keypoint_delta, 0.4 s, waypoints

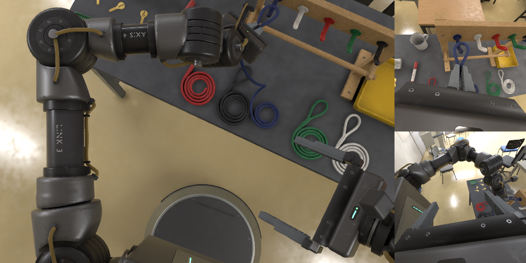R 125 575 1, -75 51 42, 44 -9 90, 110. L 129 877 353, 45 75 48, 73 0 -68, 6. Camera 2081, -1 99 13, 100 1 0

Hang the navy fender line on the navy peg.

R500500500 L505523509496501504505501495
